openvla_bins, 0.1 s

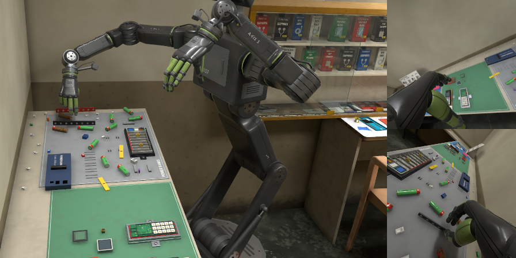R -504 -75 1898, -8 90 43, 17 44 -88, 15, tips 15 31 124, 24 61 125, 6 62 125, -10 41 65, -21 39 59. L -26 -131 1282, -7 90 43, 83 -18 53, 96, tips 15 12 123, 21 -106 124, 4 -106 125, -13 -107 122, -28 -104 102. Base. Camera 840, 7 -90 -43

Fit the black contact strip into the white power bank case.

128 134 129 128 129 128 22 129 133 127 128 125 127 128 125 127 128 128 127 128 128 127 128 128 128 128 128 128 255 128 128 128 128 128 128 128 128 128 128 128 128 128 128 128 128 128 128
